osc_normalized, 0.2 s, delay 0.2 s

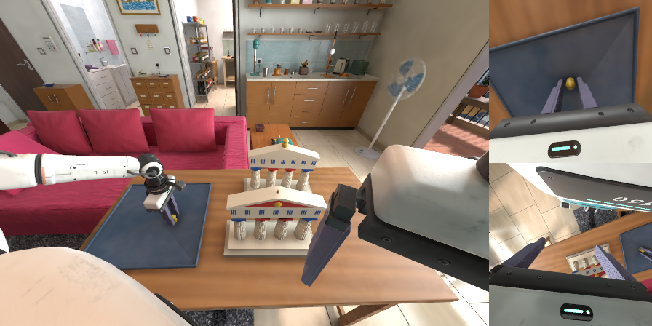R 248 -60 374, 0 0 -100, 1 100 0, 128. L 341 468 31, 0 0 -100, -90 -43 0, 34. Base. Camera 146 42 592, 69 38 -61, 48 -88 0

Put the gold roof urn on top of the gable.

[0.000, 0.000, 0.000, 0.000, 0.000, 0.000, -1.00, 0.000, 0.000, -0.003, 0.000, 0.000, 0.000, 0.88, 0.000, 0.000, 0.000]
